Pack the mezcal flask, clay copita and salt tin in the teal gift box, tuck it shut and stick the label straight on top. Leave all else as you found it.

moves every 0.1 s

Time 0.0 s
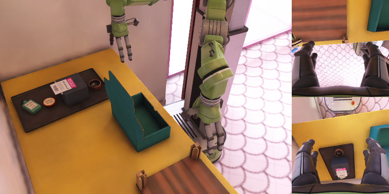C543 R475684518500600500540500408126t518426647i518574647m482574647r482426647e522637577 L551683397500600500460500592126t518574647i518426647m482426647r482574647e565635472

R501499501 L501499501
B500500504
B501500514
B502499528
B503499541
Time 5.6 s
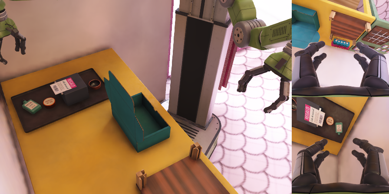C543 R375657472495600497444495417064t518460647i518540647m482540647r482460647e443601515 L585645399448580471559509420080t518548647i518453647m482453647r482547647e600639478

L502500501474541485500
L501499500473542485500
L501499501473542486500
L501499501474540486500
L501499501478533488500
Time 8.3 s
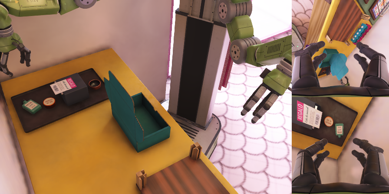C543 R375674472495600497444495417064t518460647i518540647m482540647r482460647e443616515 L585662399448581472462448424080t518548647i518453647m482453647r482547647e601657476

R502521501e499522499 L501522501e500522498
R501521501e499521499 L501522501e500522499
R501521501e499521499 L501522501e500522499
R501522501e499521499 L501522501e500522499
R501521501e499521499 L500521500e500522498
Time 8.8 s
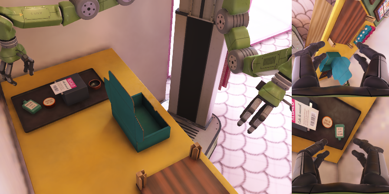C543 R375685472495600497444495417064t518460647i518540647m482540647r482460647e443628515 L586674399448581472461448424080t518548647i518453647m482453647r482547647e601669477

R502521501e499521499 L500521500e500522498
R501520501e499520499 L501521501e500522499
R501520501e499520499 L501520501e500521499
R501520501e499520499 L501520501e500521499
R501520501e499520499 L501520501e500521499
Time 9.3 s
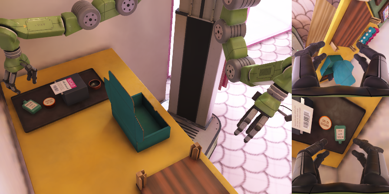C543 R375697472495600497444495417064t518460647i518540647m482540647r482460647e443640515 L586685399448581472461448424080t518548647i518453647m482453647r482547647e601680476

R502520501e499520499 L501520501e500521499
R501519501e499519500 L500520501e500521499
R501518501e499519499 L500518501e500520498
R501514501e499518499 L501515501e500517498
R501509501e499513499 L501509500e501512497
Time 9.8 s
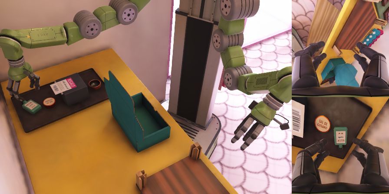C543 R375707472495600497444495417064t518460647i518540647m482540647r482460647e443650515 L585695399448581472461448424080t518548647i518453647m482453647r482547647e601691476

L501504501
hold
hold
hold
hold
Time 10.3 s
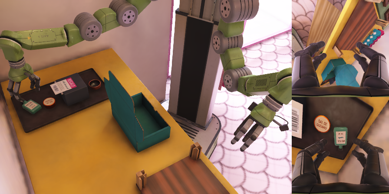C543 R375708473495600497444495417064t518460647i518540647m482540647r482460647e443652515 L586696399448581472462448424080t518548647i518453647m482453647r482547647e601692476

R500513500499501500500
R498527500499502501500
R498533500
R499531500499501501500
R500528500
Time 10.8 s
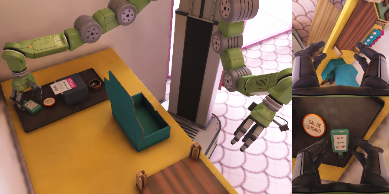C543 R374722472495600496443494418064t518460647i518540647m482540647r482460647e443654515 L585696399448581472461448424080t518548647i518453647m482453647r482547647e601692476

R501524501
R501513501
hold
hold
Rt500503500i500497500m500497500r500503500
Rt500508500i500492500m500492500r500508500
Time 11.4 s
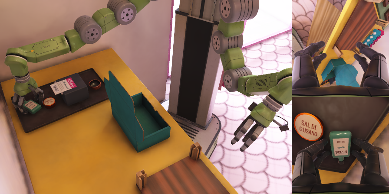C543 R374727472494600496443494418064t518460647i518540647m482540647r482460647e443655515 L586696399448581472462448424080t518548647i518453647m482453647r482547647e601692476

Rt500502500i500498500m500498500r500502500
Rt500507498i500491498m500491498r500509498
Rt500514497i500481496m500481496r500519496
Rt500520495i500472492m500472492r500528492
Rt500518495m500474492r500526492
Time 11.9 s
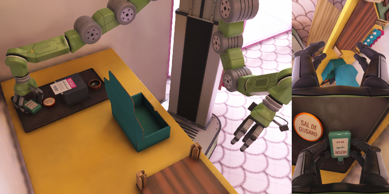C543 R374727472494600496443493418047t518468646i518531646m482531646r482468646e443655515 L585696399448581472461448424080t518548647i518453647m482453647r482547647e601692476

Ri500475493m500475493
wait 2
R501497501 L501498501
R501491501e499491499 L501492501e500492499
R501483501e499482499 L501484500e500484499
R501476501e499475499 L501477501e500477499
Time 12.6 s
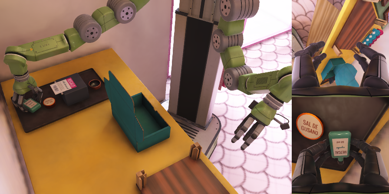C543 R374724472494600496443493418046t518469646i518531646m482531646r482469646e443652515 L585693399448581472461448424080t518548647i518453647m482453647r482547647e601689476

R502472501e500474499 L501473501e500474499
R502467501e500474499 L501469501e500471498
R502470501e500475499 L501471501e500473498
R502474501e499475499 L501475501e500476499
R502476501e499475499 L501477501e500477499
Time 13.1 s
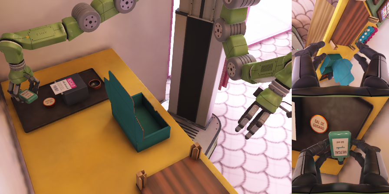C543 R374709472494600496443493418046t518469646i518531646m482531646r482469646e443640515 L586678399448581472461448424080t518548647i518453647m482453647r482547647e601675476

R501475501e499474499 L501477500e500477499
R501477501e499474499 L501478501e500479499
R501482501e498475499 L501483501e499483500
R502489501e499483499 L501490501e499490500
Re499493499
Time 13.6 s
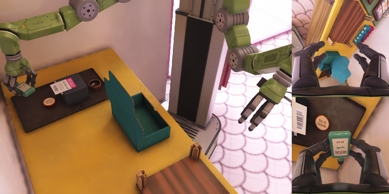C543 R374700472494600496443493418046t518469646i518531646m482531646r482469646e443628515 L586669399448581472461448424080t518548647i518453647m482453647r482547647e601665476

hold
R501498501
hold
hold
R510499504500498500500e509517503
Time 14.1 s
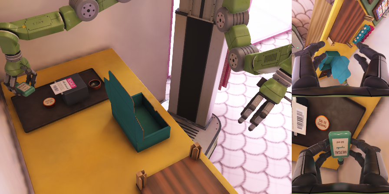C543 R374700472494600496443493418046t518469646i518531646m482531646r482469646e443629515 L585669399448581472461448424080t518548647i518453647m482453647r482547647e601665476

R524499508500495500500e521541509
R540501512500492500500
R551501514500490500500
R556501515501488499500
R556501516501488499500
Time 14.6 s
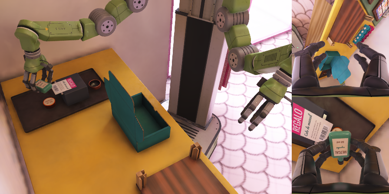C543 R394700478494600495455493411046t518469646i518531646m482531646r482469646e460652523 L586669399448581472461448424080t518548647i518453647m482453647r482547647e601665476

R556501516501488499500
R556502516501488499500
R555502516501487499500
R555502515501487499500
R555502515501488498500
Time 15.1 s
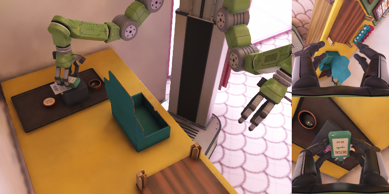C543 R422701486495600494476493403046t518469646i518531646m482531646r482469646e482664535 L586669399448581472461448424080t518548647i518453647m482453647r482547647e601665476

R556502516501488498500
R555502516501488499500
R555502516501488499500
R555502514500487499500e536501529
R556503511500486499500e533499529
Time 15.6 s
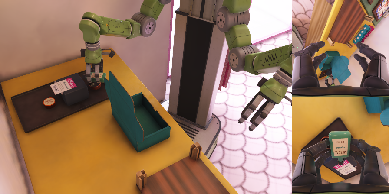C543 R451702493496600493498493400046t518469646i518531646m482531646r482469646e503668549 L586669399448581472461448424080t518548647i518453647m482453647r482547647e601665476

R556503503501486499500e525499526
R555502494501485499500e516500519
R552502482500485499500e506501509
R547502472500486499500e498501496
R539501462500488499500e492500481
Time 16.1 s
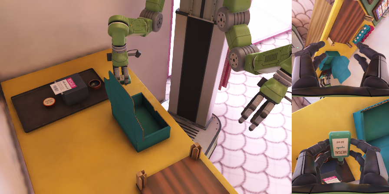C543 R478703488498600493523494403046t518469646i518531646m482531646r482469646e510668557 L586669399448581472461448424080t518548647i518453647m482453647r482547647e601665476

R531500455500489498500
R526500450500489498500
R522500448499490499500
R520499447499490500500
R519498447499490500500
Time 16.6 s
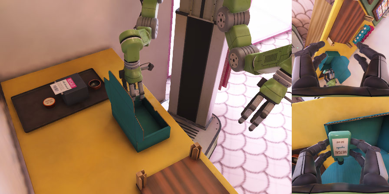C543 R491704462500600494541495409046t518469646i518531646m482531646r482469646e506667537 L586669399448581472461448424080t518548647i518453647m482453647r482547647e601665476

R517498454499492499500
R514499464498494499500
R509499478498496500500
R504499491499498500500
hold
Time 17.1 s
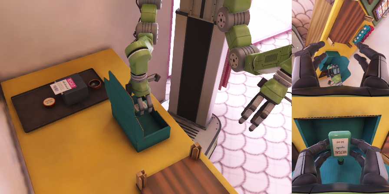C543 R498704445500600494549495413046t518469646i518531646m482531646r482469646e506665523 L586669399448581472462448424080t518548647i518453647m482453647r482547647e601665476

hold
hold
hold
R499499501
R498499501
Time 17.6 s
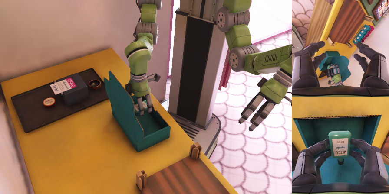C543 R498704445501600494549494413046t518469646i518531646m482531646r482469646e506665523 L586669399448581472462448424080t518548647i518453647m482453647r482547647e601665476

hold
R499499501
hold
hold
R500511501499499500500
R500523502
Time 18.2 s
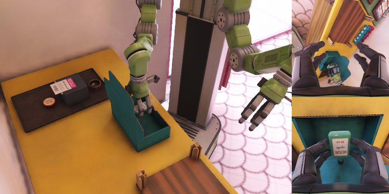C543 R497707445501600493550494414046t518469646i518531646m482531646r482469646e505666523 L586669399448581472462448424080t518548647i518453647m482453647r482547647e601665476

R500532502
R499533502
R500532502
R500528501
R500522501
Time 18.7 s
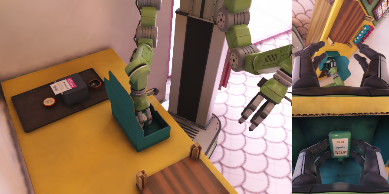C543 R497724445501600494550494414046t518469646i518531646m482531646r482469646e506671526 L586669399448581472462448424080t518548647i518453647m482453647r482547647e601665476

R500516502t500513497i500481495m500481495r500519495
R500507501t500504499i500493499m500493499r500507499
Rt500499500i500501500m500501500r500499500
R500499501t500499500i500501500m500501500r500499500
Rt500499500i500502500m500502500r500499500
Rt500498500i500502500m500502500r500498500
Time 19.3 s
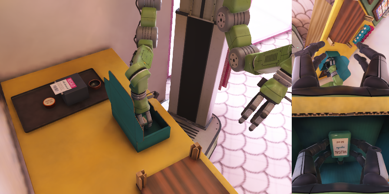C543 R497727446501600493550494414051t518466646i518533646m482533646r482466646e506672526 L586669399448581472462448424080t518548647i518453647m482453647r482547647e601665476

Rt500497500i500503500m500503500r500497500
Rt500498500i500502500m500502500r500498500
Ri500502500m500502500
Rr500499500
Rt500499500
hold
Ri500501500
R500497501
R499484501
R499470501
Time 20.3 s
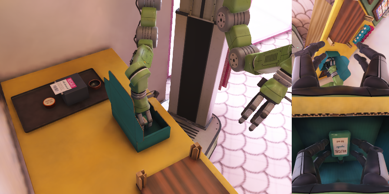C543 R497724446501600493550493414057t518463646i518536646m482536646r482464646e506671526 L586669399448581472462448424080t518548647i518453647m482453647r482547647e601665476

R499458502
R498454506500500500500
R492459518498500501500
R485471533497500502500
R480484544496500503500
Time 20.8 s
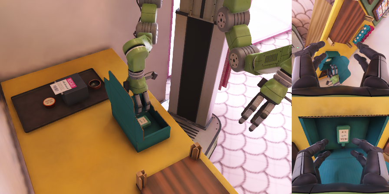C543 R494704452499599489550491414057t518463646i518537646m482536646r482464646e505668531 L586669399448581472462448424080t518548647i518453647m482453647r482547647e601665476

R477494550496500503500
R475500553496500503500
R474501552495500503500
R473502551495500504500
R470502549496500504500t500498501i500502501m500503501r500497501e518499541
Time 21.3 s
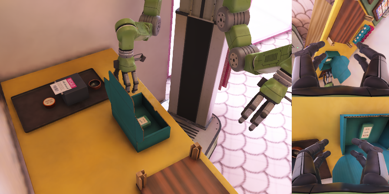C543 R481703478494598479551485415057t518463646i518537646m482536646r482464646e510672557 L586669399448580472462448424080t518548647i518453647m482453647r482547647e601665476

R465501544502500501500
R459500539508500498500m500502500
R454501533513501497500i500501500r500499500
R451502529514501496500
R450505526512500497500
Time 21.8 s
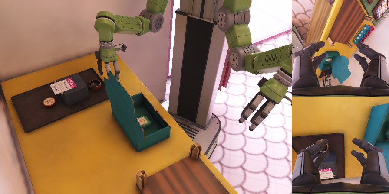C543 R459703497498600491551494414062t518461647i518539647m482539646r482461647e509667556 L586669399448580472462448424080t518548647i518453647m482453647r482547647e601665476

R452509526509500498500
R461511523505500499500
R472511518
R485507510
R494502504
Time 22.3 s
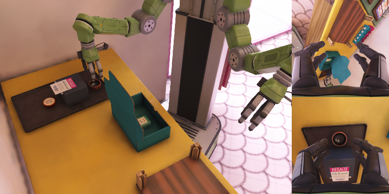C543 R442708506501600499551499414062t518461647i518539647m482539646r482461647e501666550 L586669399448581472462448424080t518548647i518453647m482453647r482547647e601665476

hold
hold
hold
hold
R501513502
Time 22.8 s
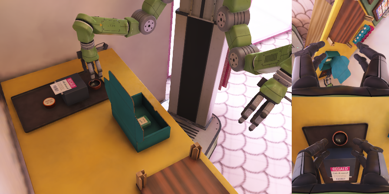C543 R442708506500600499551499414062t518461647i518539647m482539646r482461647e501666550 L586669399448581472462448424080t518548647i518453647m482453647r482547647e601665476

R502526502501500500500
R502531502
R501529502
R501526502
R501522501
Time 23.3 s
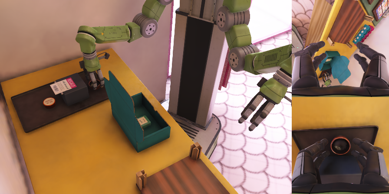C543 R442723507500600501551500414062t518461647i518539647m482539646r482461647e503671552 L586669399448581472462448424080t518548647i518453647m482453647r482547647e601665476

R501513501
R500504501
R500500501
Rt500503500i500497500m500497501r500503500
Rt500509500i500492500m500492501r500508500
Rt500512500i500488500m500488500r500512500
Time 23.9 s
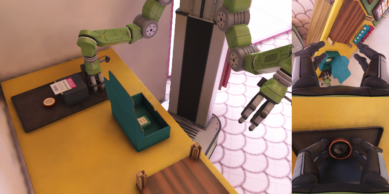C543 R442726507500600500551500414056t518464647i518536647m482536647r482463647e504672552 L586669399448581472462448424080t518548647i518453647m482453647r482547647e601665476

Rt500512500i500488500m500487500r500512500
Rt500504499i500495499m500495499r500505499
Rt500509497i500488496m500487496r500512496
Rt500515495i500480493m500477492r500522493
Rt500518493i500476491m500473490r500526491
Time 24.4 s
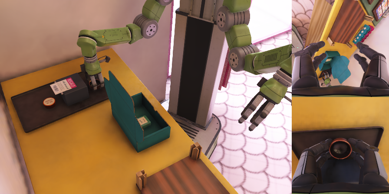C543 R442726507500600500551500414036t519474646i518526646m482527646r482473646e504672552 L586669399448581472462448424080t518548647i518453647m482453647r482547647e601665476

Ri500477492
Rt500517494
hold
Rt499516495
hold
R500497501
R500485501
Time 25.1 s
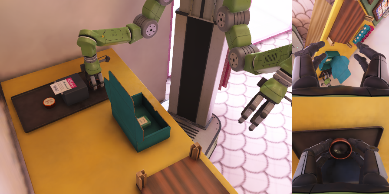C543 R442725507500600500551500414035t519475646i518526645m482527646r482474646e504672552 L586669399448581472462448424080t518548647i518453647m482453647r482547647e601665476

R501473500
R505468498500496500500
R510471495500491500500
R515480492500486500500
R519489490500483500500
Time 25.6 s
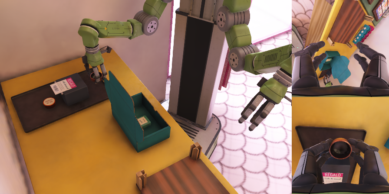C543 R447712504499600500563501422035t519475646i518526645m482527646r482474646e504668552 L586669399448581472462448424080t518548647i518453647m482453647r482547647e601665476

R520493490500481500500
R520494490500481499500
R520494489500481499500
R520494490500482499500
R520493490500482500500
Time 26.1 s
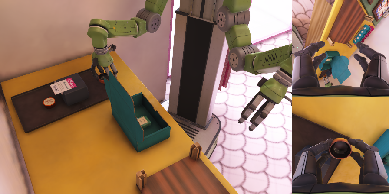C543 R458709498500600501585501448035t519475646i518526645m482527646r482474646e507666554 L586669399448581472462448424080t518548647i518453647m482453647r482547647e601665476

R521493490500481500500
R521494489500481499500
R520494489500481499500
R520494487499482499500
R521495485499482500500
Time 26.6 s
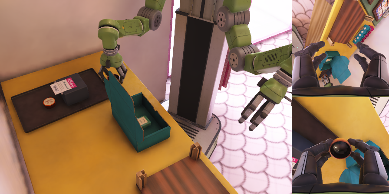C543 R469706492500600500598500480035t519475646i518526645m482527646r482474646e508664554 L586669399448581472462448424080t518548647i518453647m482453647r482547647e601665476

R521495482500482500500
R521495478500481499500
R523496473500482499500
R524497468499484499500
R526497462499485500500
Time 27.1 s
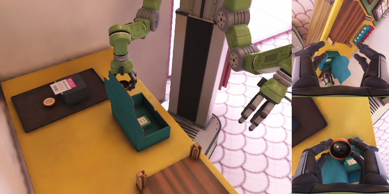C543 R481704477500600501599500511035t519475646i518526645m482527646r482474646e506662548 L586669399448581472462448424080t518548647i518453647m482453647r482547647e601665476

R527497457499486500500
R527498454499487499500
R526499452499487499500
R525499453499488500500
R524499453499489500500
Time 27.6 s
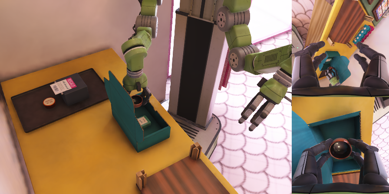C543 R495704453499600502594500535035t519475646i518526645m482527646r482474646e505660528 L586669399448581472462448424080t518548647i518453647m482453647r482547647e601665476

R524499453499489499500
R523499454498489499500
R519499462498491500500
R514499472498493500500
R507499486
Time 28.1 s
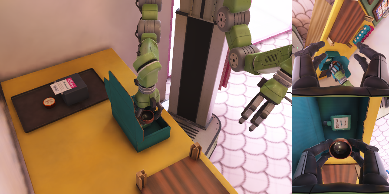C543 R505704433499600501587500550035t519475646i518526645m482527646r482474646e508654509 L586669399448581472462448424080t518548647i518453647m482453647r482547647e601665476

hold
R499499501
hold
R499501501
R499511501
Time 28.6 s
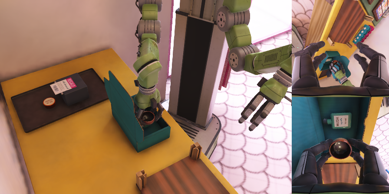C543 R505705432500600500587500550035t519475646i518526645m482527646r482474646e508654508 L586669399448581472462448424080t518548647i518453647m482453647r482547647e601665476

R499522502499499499500
R499530502
R499532502
R500531501
R500528501
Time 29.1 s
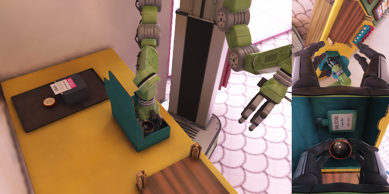C543 R505721432501600500586500551035t519475646i518526645m482527646r482474646e508659509 L586669399448581472462448424080t518548647i518453647m482453647r482547647e601665476

R500521501
R500514502t500512496i501483495m501480493r501519494
R500507502t500504499i500494499m500493499r500507499
Rt500499500i500501500m500501500r500499500
Rt500499500i500501500m500501500r500499500
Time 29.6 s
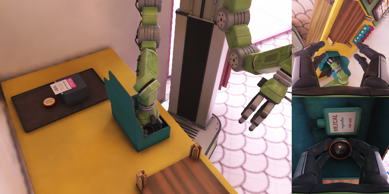C543 R505726432500600500586500550038t519473646i518527646m482529646r482472646e508661510 L586669399448581472462448424080t518548647i518453647m482453647r482547647e601665476

Rt500498500i500501500m500501500r500499500
Rt500498500i500502500m500502500r500498500
Rt500494500i500506500m500505500r500495500
Rt499492500i500508500m500508500r500492500
Rt499494500i500506500m500505500r500495500
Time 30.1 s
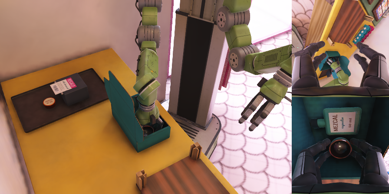C543 R505726432500600500586500550052t519466646i518534646m482535646r482466646e508661510 L586669399448581472462448424080t518548647i518453647m482453647r482547647e601665476

hold
hold
hold
R500485501
R500468501
R499456502
